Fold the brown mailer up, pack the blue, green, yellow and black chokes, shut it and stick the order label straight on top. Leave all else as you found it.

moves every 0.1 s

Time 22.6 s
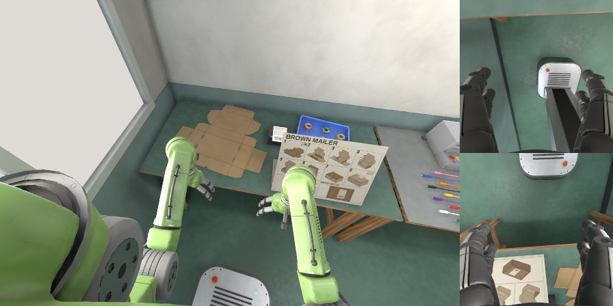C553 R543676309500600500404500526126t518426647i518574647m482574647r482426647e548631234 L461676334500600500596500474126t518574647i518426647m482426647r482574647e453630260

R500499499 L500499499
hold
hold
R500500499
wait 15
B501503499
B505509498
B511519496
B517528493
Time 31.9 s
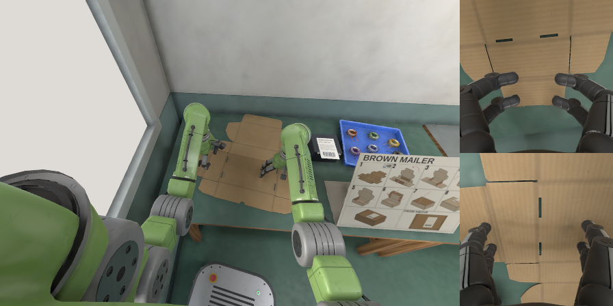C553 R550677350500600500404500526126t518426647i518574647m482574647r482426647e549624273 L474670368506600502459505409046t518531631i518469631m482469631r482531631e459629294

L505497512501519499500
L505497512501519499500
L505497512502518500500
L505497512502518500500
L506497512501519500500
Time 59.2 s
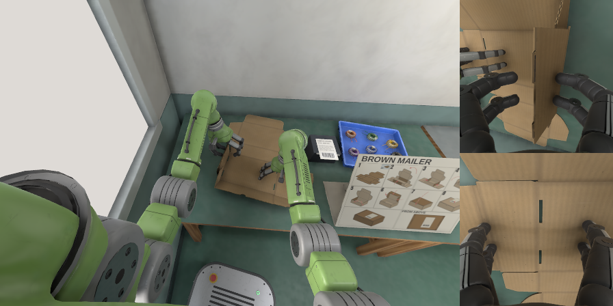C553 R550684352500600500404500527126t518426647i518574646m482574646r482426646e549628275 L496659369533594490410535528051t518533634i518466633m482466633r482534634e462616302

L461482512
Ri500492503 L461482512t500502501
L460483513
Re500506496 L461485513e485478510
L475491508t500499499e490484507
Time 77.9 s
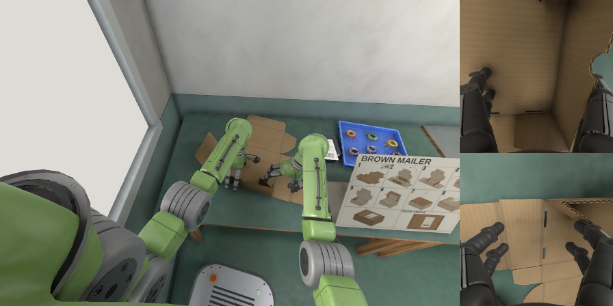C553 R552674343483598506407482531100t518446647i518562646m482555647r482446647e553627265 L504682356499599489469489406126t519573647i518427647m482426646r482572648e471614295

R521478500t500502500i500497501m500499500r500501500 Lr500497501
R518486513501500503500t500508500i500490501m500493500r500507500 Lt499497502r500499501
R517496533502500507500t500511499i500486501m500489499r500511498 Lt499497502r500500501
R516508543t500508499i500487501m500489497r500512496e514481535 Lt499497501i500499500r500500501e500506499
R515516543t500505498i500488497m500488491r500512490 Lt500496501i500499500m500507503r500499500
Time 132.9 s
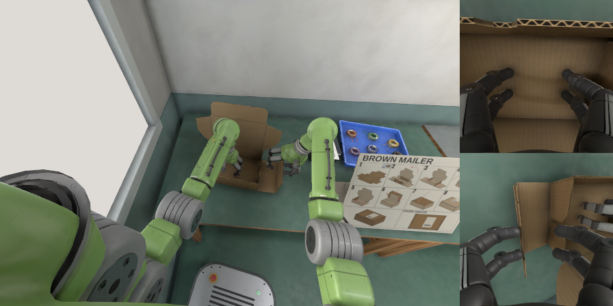C553 R545663354467594508408466520043t518472630i518531631m482531631r482472629e555618274 L495683363501600500402501521069t519544646i518459646m482454647r482548646e467621291

R464482508t500501500r500500501 L501511495499500500500r500487500
R462488509t500501500r500497501 Li500487500
R463494508t500499500r500496501 Lm500498500r500489500
R466501508 Lr500490501
R470505507t500499500 Lm500501500r500493501
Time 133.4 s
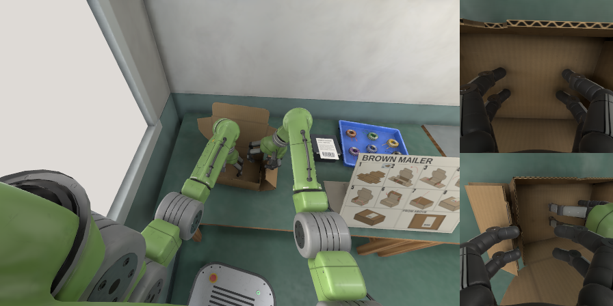C553 R525660358467594507408466520044t518471630i518531631m482531631r482469630e548614278 L495683363501600501402501521081t519544646i518447646m482451647r482539646e466621291

R474509506t500498500 Li500499500m500502500r500496501
R480510505 Li500502501m500504500r500498501
R497502500 Li500504501m500505500r500501502
R519489496 Li500506501m500505500r500502502
R533482492t500496505i500506506m500506506r500494506 Li500508501m500505500r500504502
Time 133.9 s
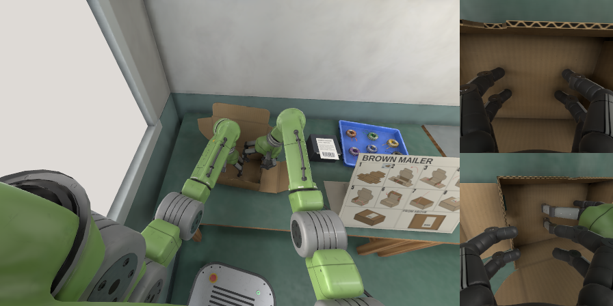C553 R524659359467594508408466520046t518469630i518531631m482531631r482469631e547614278 L495683363501600501402501521082t519544646i518446646m482454646r482537646e466621291

R538481491t500493509i500508509m500508509r500493509 Li500510501m500505500r500505502
R539482491i500506507m500506507 Li500511501r500506502
R540482492 Li500512501r500507502
R541484491t500498502e516493497 Li500513500m500500501r500507502
R542485491t500499500e516494499 Li500514500m500499500r500508502
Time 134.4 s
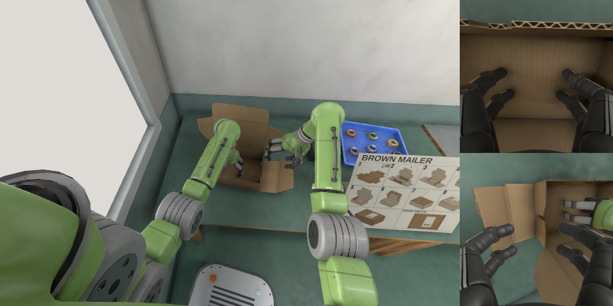C553 R546650354466594508408465520060t518462640i518538639m482538639r482462639e554611275 L495683363501600501402501521077t519544646i518452646m482457647r482540646e466621291

R530489493 Li500514500r500509502
R513495497t500500499 Li500511500m500498500r500510502
Lr500511501
Lr500511501
Lr500511501
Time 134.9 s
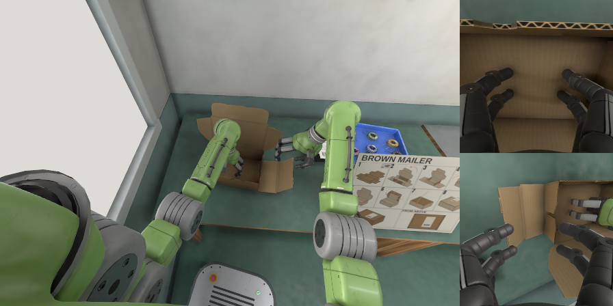C553 R551648352466594508408466520060t518462639i518538639m482538639r482462639e557610275 L495683363501600501402500521069t519544646i518459646m482456647r482542646e466621291

Li500506501r500511501
R498500500 Li500504501
R497499500 Li500503501r500511501
Li500501501
Li500500501r500511501
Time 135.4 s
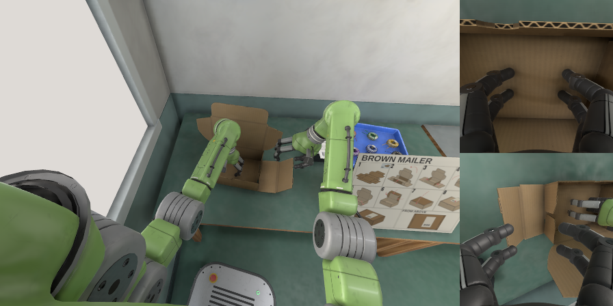C553 R551648352467594508408466520060t518462639i518538639m482538639r482462639e557610275 L495683363501600501402501521068t519544646i518460646m482456647r482543646e466621291

Li500499501m500499500r500512501
Li500498501
R501504500t500502497i500497495m500497495r500503495
R510521499499501499500t500505493i500495493m500495493r500508491 L495513496i500497501r500513501
R519538497499501498500i500495493r500504493 L495514496i500496501
R522546497499500497500t500503496i500495496m500496496r500504496 Li500495501
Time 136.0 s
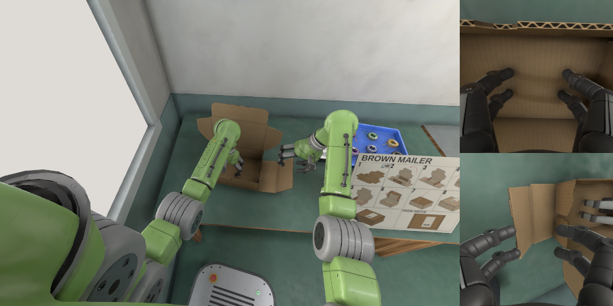C553 R557659351468595507408467521050t518466633i518533632m482533632r482468632e558614275 L495683363501600501402501521068t519544646i518460646m482455647r482542646e466621291

R519546498i500495498m500495498r500503499 L496515496i500494502r500514501
R510543500t500501499 Li500493502r500515501
R500538500t500502498
R491524503t500503499 Li500491501r500515501
R485508504501501501500t500502500r500501499 Li500490501
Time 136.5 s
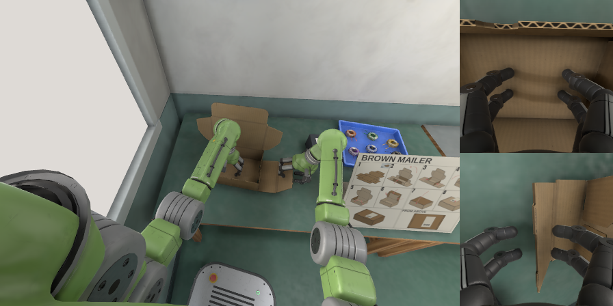C553 R558676352469595506408468521043t518469631i518529631m482529631r482471631e559622273 L495683363501600501402501521068t519544646i518460646m482455647r482543646e466621291

R480495505501501502500t500502501i500494498m500494498r500506498 Lr500516501
R477488505501500502500t500501500i500500499m500500499r500500499 Li500489501
R476479506t500502499i500501500m500501500r500499500 Li500488501r500517501
R476474506 Li500487501
R472474507t500501500r500499501 L496515496r500518500
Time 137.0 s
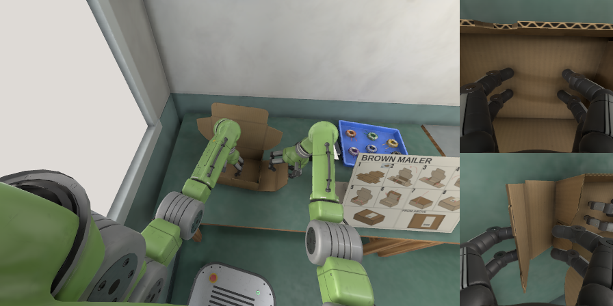C553 R547667354467594508408466521041t518471630i518528630m482528630r482471630e555620274 L495683363501600501402500522069t519544646i518460646m482455647r482542647e466621291

R468477508 Li500486501r500519500
R465481509 Li500485501
R464486509 Li500484501r500519500
R464493509 Lr500519500
R465498509 Li500483501
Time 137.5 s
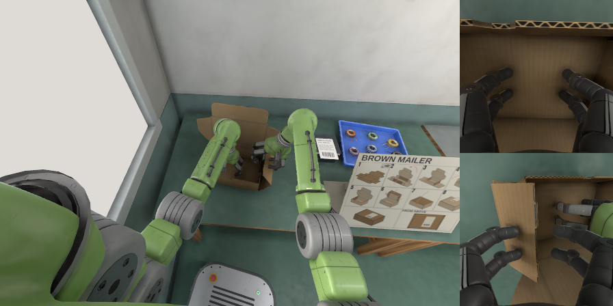C553 R529659358467594508408466521041t518471631i518528630m482528631r482471631e549615278 L495683363501600501402501522070t519544646i518458647m482455647r482545647e466621291

R471505507 Li500483500
R480506505t500498499i500503500m500503500r500497500 Li500483500
R502499500t500493505i500509507m500509507r500490507 Li500483500
R522490496t500491508i500510509m500510509r500487511e509500497
R532484494t500494507i500507507m500507507r500487510e513499497 Lr500514500
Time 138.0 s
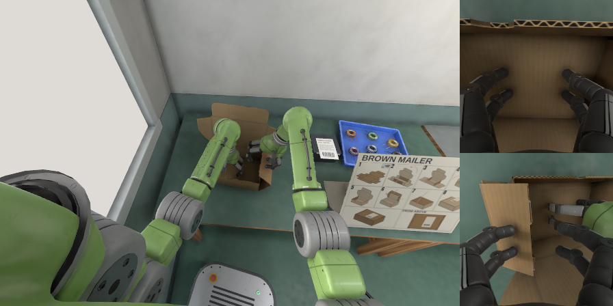C553 R528657358467594508408466521058t518464637i518537638m482537638r482460639e548614279 L495683363501600501402501522077t519544646i518451647m482455647r482549647e467621291

R533481493r500492506e513494497 Li500490500r500512500e499505498
R533480493t500499501r500501500 Li500492500r500509500
R534481493t500500499r500505498 Li500494500r500507500
R537486492499500500500t500501499 Li500495500r500505500
R537491492t500501500 Li500497501m500501500r500504501
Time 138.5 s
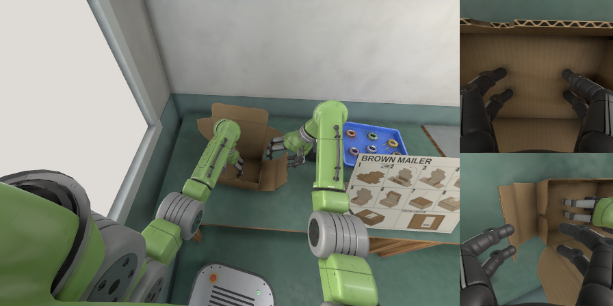C553 R547649354466594508409465521059t518463638i518538639m482538639r482461640e555611277 L495683363501600501402501522079t519544646i518449646m482455646r482551646e466622291

R523497495t500499501 Li500498501r500502501
Li500500501r500501501
Li500501501r500499501
Li500502501r500498501
R501501499t500497504i500503505m500503505r500497504 L497513495i500503501r500496501
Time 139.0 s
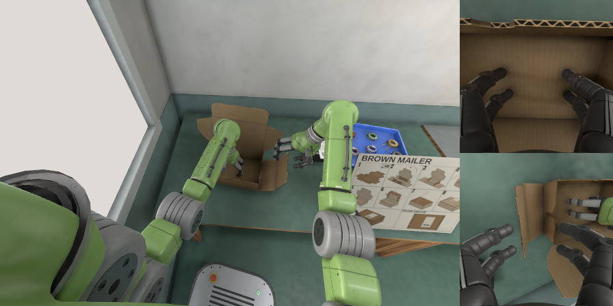C553 R551648353467594507408466521061t518462639i518539639m482538639r482461640e557610276 L495683363501600501402501522079t519544646i518449646m482455646r482551646e466622291

R510505494500500498500t500495508i500507508m500507508r500494507 L497507495499500500500i500504502r500495502
R518508488499500497500t500496506 L495502496499500499500i500506502r500494502
R521508485499500497500t500497503m500503503 L486501497i500507501r500492501
R522507484500500497500t500498501i500500501 L480503498498500500500i500508500r500493501
R522508483500500497500 L485507498r500496500
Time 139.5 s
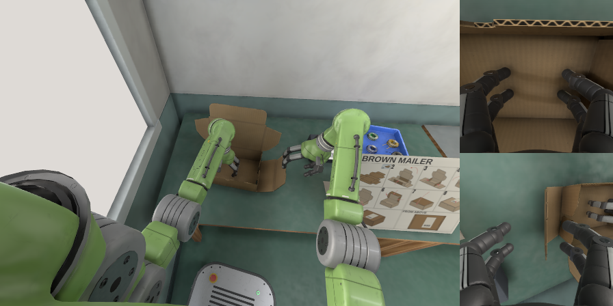C553 R560652347470595507407470522073t518456646i518545647m482545647r482455646e559612270 L491683362501600500403501522074t519544646i518454648m482456647r482542647e464622289

R522509484499500497500 L493511498i500505499
R522509485499500497500 L497515497r500503501
R520509487499500497500 L497518497r500504501
R512506493499500498500 Lr500505502
Li500505501m500499500r500505502
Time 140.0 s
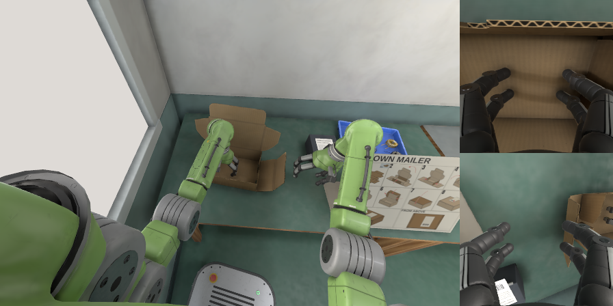C553 R570656341474596506406474522074t518455647i518545647m482545647r482455647e561615268 L490683364501600501403501522074t519545646i518455646m482456646r482540646e464622292

Lr500506502
Lr500507502
Lt500499501r500508503
Li500506502r500509503
R499501503 Lr500510503
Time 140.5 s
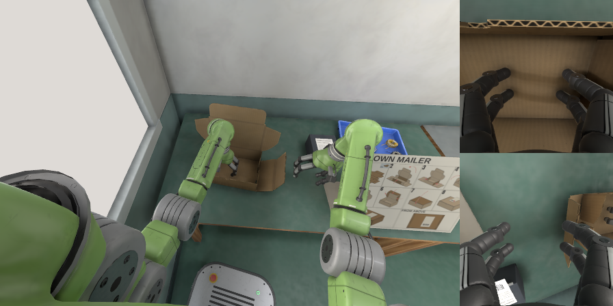C553 R570656341475597506406474522074t518455647i518545647m482545647r482455647e561615268 L490683364501600501403500522074t519545647i518455646m482456646r482540646e464622291

R500501504 Lm500499501r500511502
L496518497t499498500
Lr500512501
Lm500501500r500513501
hold
R497509502 Lt500498500r500514501
R495522501
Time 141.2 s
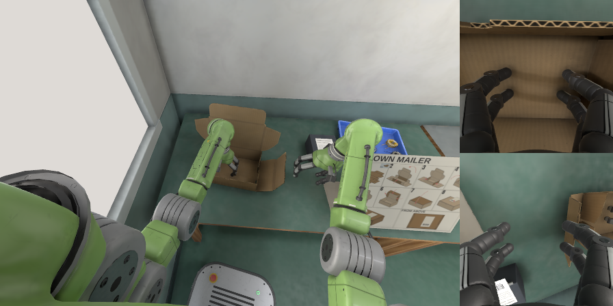C553 R570657341475597506406474522074t518455647i518545647m482545647r482455647e561615268 L490683364501600501403501522073t518545647i518456647m482456647r482541646e464622291

R494532501e497521496 Lm500500499r500515501e498504498
R494534501
R488522503500500501500 Lt500497500i500504501r500516501
R478505506501500503500 Lr500517501
R471494508501500505500 Lm500500501
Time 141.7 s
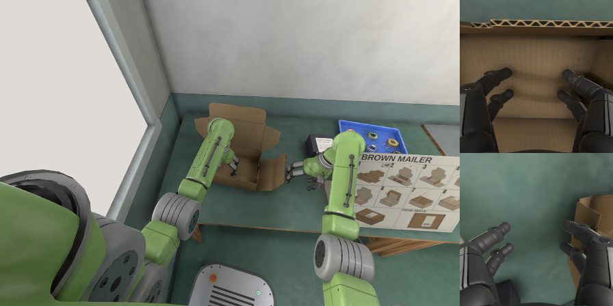C553 R566668341473596506406473522074t518455647i518545647m482545647r482455647e558622266 L490682364501600501403501522072t518545647i518456647m482456646r482542646e464621291

R468491508501500506500m500499500r500501500 Lr500517501
R467491509501500504500t500502500i500498500m500498500r500502500 Li500503501r500518500
R466491510500500502500t500508499i500488499m500488499r500512499 Lt501498499r500519500
R465492511500500501500t500518498i500475496m500475496r500525496
R465494510t500527494i500462490m500462490r500538490 Li500502501r500517500
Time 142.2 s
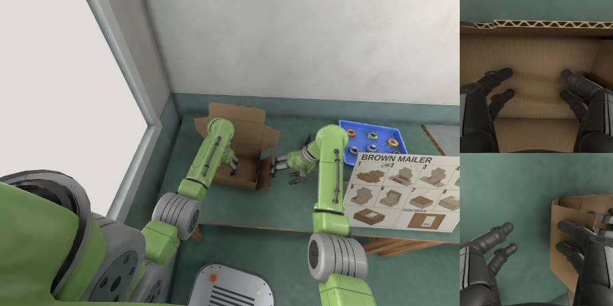C553 R548663345467594507408466521054t518463646i518534646m482534645r482466646e554620267 L490682364501600501403501522068t519542646i518459646m482458647r482548646e464621291

R466496509t500522493i500469489m500469489r500531489 Lt500501501m500498500r500512501
R468498508t500510495i500486494m500486494r500514494 Li500499502m500497500r500508501
R469502507t500484500i500516492m500515492r500486493 Lt499502501i500498502m500496500r500503502
R471507507t500489495i500522493m500524491r500481494 Li500497502m500496500r500498501
R474511507t500493491i500521493m500525490r500483495 Lt500502500i500496502r500494501
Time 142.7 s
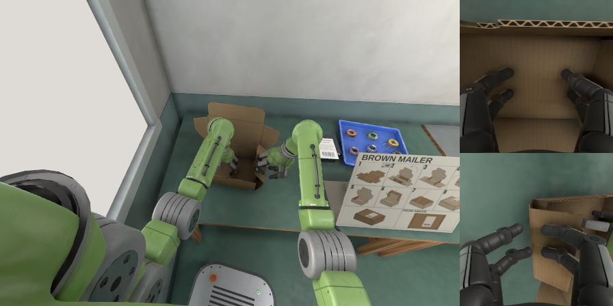C553 R531663349467594507408466521030t518472640i518518632m482519632r482482633e549619269 L490682364501600501403501522067t519543647i518460646m482456647r482558647e464621291

R477515507t500498490i500516495m500513497r500490497 Li500495502r500491501
R481519505t500494497i500517499m500508503r500490501 Lt499503500i500495502r500489501
R486522504t500494500i500515501m500503505 Li500494502r500486501
R491525503i500507503m500502505 Lt499504501r500484501
R494527502t500499499i500496501m500500502r500499499 Lt500504501i500494502r500482501
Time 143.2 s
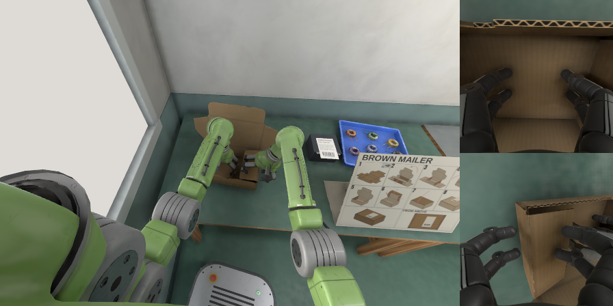C553 R523672351467594507408466521057t518467632i518540629m482533631r482468632e547623270 L490682364501600501403501522069t518542646i518457646m482454647r482556646e465621291

R496525501499500498500t500501500i500492501m500498500r500500499 Lt500505501m500501500r500481501
R499520501499500494500t500505499i500487499m500491497r500506499 Lm500502500r500480500
R502515500498500490500 Lt500506500r500480500
R503512500497500487500t500503499m500494498r500505499 L499518494499500500500i500494502r500481500
R502508500497500487500t500502498i500496499m500495499r500503497 Lt501507500r500484500
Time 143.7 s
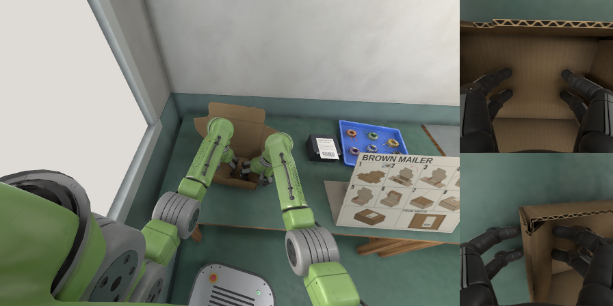C553 R522682351476597505405476522041t518471631i518528629m482528629r482472631e544624272 L490682364501600501402501522070t518543647i518457646m482455647r482546646e465621291

R502505500498500489500t500506498i500493499m500493499r500506497 Li500493501
R503503500498501491500i500493499m500493499r500506498 Lt501502500r500485500
R503502500498500494500t500505499i500493499m500493499r500506499
R504501500499500496500t500503499i500494499m500494499r500505499 Lt500500501i500495502
R504501500t500504500i500493499m500493499r500506499 Lm500502500r500491501
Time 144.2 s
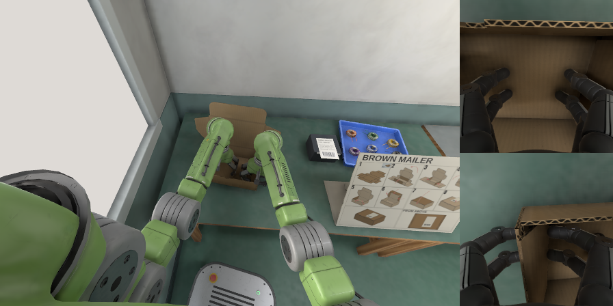C553 R524683350493600501403493522028t518477629i518521629m482522628r482478628e542623274 L490682364501600501402501522078t519547646i518454646m482454646r482537646e465621291

R504501500500500501500t500505499i500492498m500492498r500507498 Lt499499500i500497502r500495501
R504500500500500503500i500492497m500491497r500507498 Lt499498500r500497501
R504499500501500506500t500503499i500492496m500491496e506506496 Li500498502r500498502e499505496
R504499500502500508500t500503499i500492496r500506498 Li500499502r500500502
R503499501503500512500i500491495m500491495r500506497 Lt500498501i500500502r500502502
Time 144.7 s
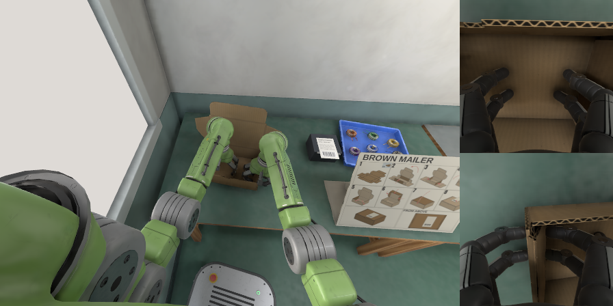C553 R526683350486599503404486522020t518482628i518518629m482519629r482482628e544624272 L490682364501600501402501522077t519546647i518452647m482456646r482535646e465620291

R502498501504500516500i500491495m500490495r500507497 Lr500505502
R501497501504500514500t500503499i500490494 Li500502501r500506502
R501497502502500508500i500489493m500489493r500507498 Lt500497500r500508502
Ri500488492m500488492r500508498 Li500502501r500509502
Rt500503500i500487492m500487491 Lr500510502
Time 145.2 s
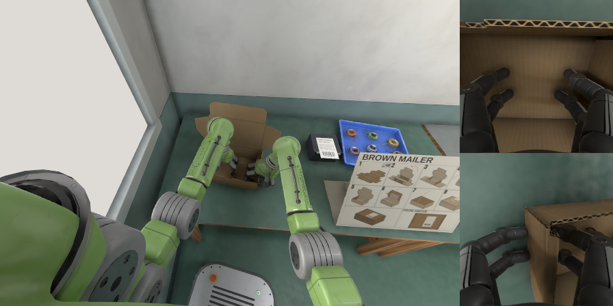C553 R525683350470595506407470522018t518483627i518517629m482518630r482484626e547626270 L490682364501600501403501522077t519546647i518453647m482456646r482537646e464620291

Rt500503499i500487491m500486490r500508498 Lt499496500i500503502r500512502
Rt500504499i500487491r500509498 Lt499495500r500513502
Ri500487490m500486490r500510497 Lr500515502
Rt500505499i500487490m500486489 Li500503501r500516501
Ri500486490m500486489r500510497 Lt500496500r500516501
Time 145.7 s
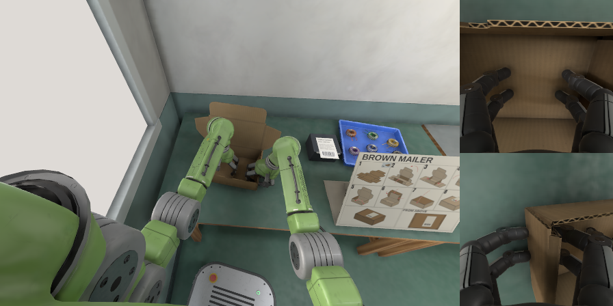C553 R525683350470595506407470522015t518484627i518515629m482515629r482484626e547626269 L490682364501600501403501522073t518544647i518455647m482456646r482538646e464620291

Ri500486489m500486488r500511497 Lr500517501
Rt500505499m500485488 Lt501496500r500518501
Rt500505498i500486488m500485487r500511496 Lt501498500r500516501
Ri500486488m500485487r500511496 Lr500514501
Rt500505498i500485487m500485486r500511496 Lr500511501
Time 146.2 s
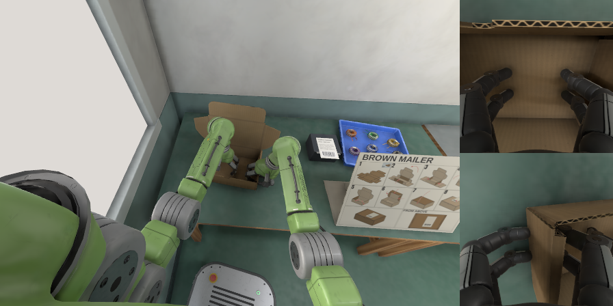C553 R525683350470595506407469522010t518486626i518512629m482513629r482486626e547626269 L490682364501600501403501522069t519542647i518457646m482456646r482550646e464620291

Rt500505499m500485486r500512496 Lt500500499i500500502r500507501
Ri500486486 Lt500501500m500499501r500503501
Rt500505499i500486486m500485485r500512496 Li500499503r500499501
R500496500500500499500i500485486m500485485 Lt500502500r500497501
R501499500499500493500i500485485m500484484r500512495 Li500498502r500494501
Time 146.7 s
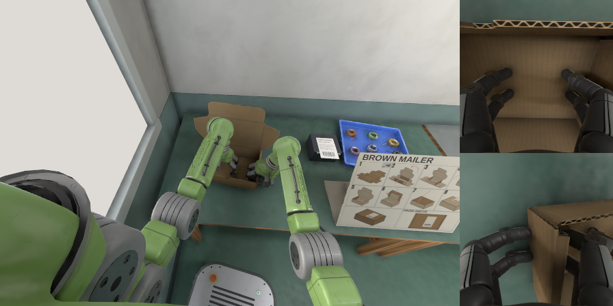C553 R525683350470595506407470522007t518487626i518510628m482511628r482488625e547626269 L490682364502600501403501522069t519543646i518458646m482456647r482555647e464620291

R501500500497500487500t500505498i500484484r500513495 L498516496t500507500i500492502m500493500r500498501
R501501500497500485500t500505498m500483483 L500509504t500512500i500484501m500486499r500504501
R501502500497500486500t500506498r500514494 L505503511499499499500t500505500i500489501m500491499r500498501
R501502499497499488500i500484485r500515494 L514499512500499496500t500506500i500483500m500491499r500505501
R501503498497499490500r500515493 L522495508501500493500t500508500i500483498m500492500r500509500
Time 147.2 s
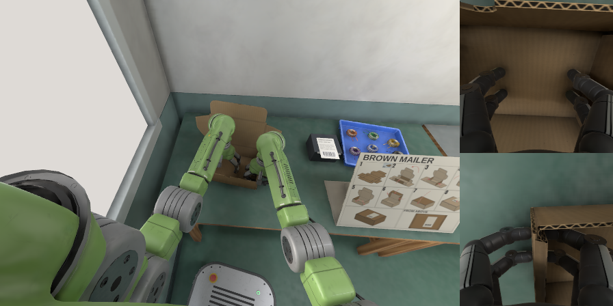C553 R527684350493600502403493523005t518488626i518509626m482509626r482488626e542623273 L492681367502600500402502522089t519552646i518447648m482446646r482556647e466618294

R500503497498499494500 L526493504502500491500t500514500m500488500r500514499
Rt500506497 L526492502503500491500t500512500i500491499m500489500r500515498
R500502496r500516493 L528490502503500490500t500509500r500507500
L528493500502500491500i500488497r500500501
L521500499i500493498r500496501
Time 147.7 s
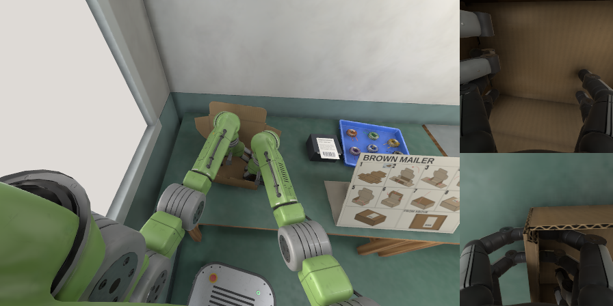C553 R527684349500600500402500522005t518488627i518509626m482509626r482487626e541623273 L507678369518598504404517522121t519569647i518432647m482432646r482572646e468618295

L513508498i500498499m500499500r500498500
Ri500485487 L505512499t500505500i500496500m500494500r500504500
L500516498t499502501r500505500
L498516498t498500502
Lt497500501i500496500
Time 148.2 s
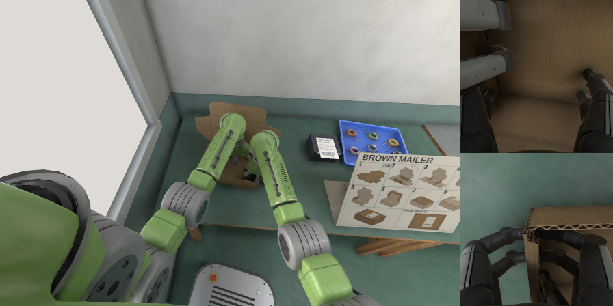C553 R526684350500600500403500522005t518488627i518509626m482509626r482487626e540623275 L510679370516599505403515521126t520574646i518429647m482428647r482574646e470618297

Lm500497499
Li500495499m500496499
Rt500504499i500489492m500489491r500511496 Lt496500500i500494498m500496499
R502499500500500500500t500501499i500497498m500497498r500503499 Li500493497
R503492501500500501500t500499500i500501500m500501500r500500501 Lt496501500m500495498
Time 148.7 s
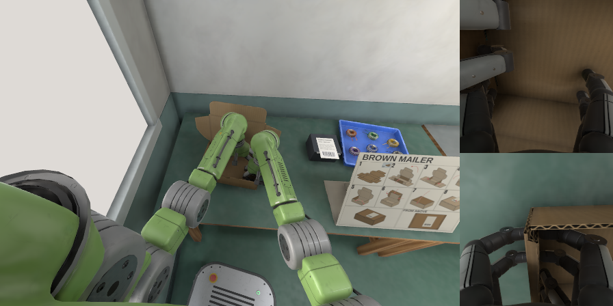C553 R527684350500600500403500523006t518488627i518510626m482510626r482488626e540623275 L510679370515599505403514520126t519573647i518429648m482428648r482574647e470617297

R503476501500500502500t500498500i500501500m500501500r500498500 Li500492496
R502461501501500504500t500497500i500501499m500501499r500497500 Lt496501500m500495498
R501456501501500505500r500498500 Li500491496
R497462500501500505500t500503503i500504503m500504503r500500504 Lm500494498
R486477497t500504504 Lt496502500i500490496
